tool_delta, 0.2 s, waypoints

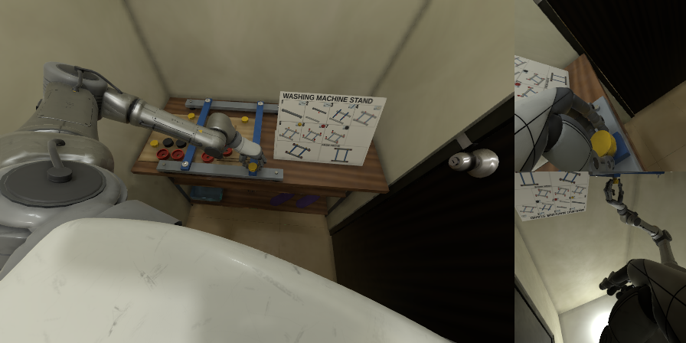R 281 526 -152, 49 -82 28, -60 -9 80, 104, tips 9 -10 133, 25 112 135, 7 113 135, -11 113 131. L -21 641 420, 0 100 1, -100 0 6, 28, tips 15 -31 134, 25 -75 135, 6 -74 135, -11 -44 69. Base. Camera 718, 0 85 53, 100 0 0

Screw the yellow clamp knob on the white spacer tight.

R500499500t500500500i500500500m500500500r500500500 L496502499499501530484t504463484i498521493m500520492r500500497 B500500500
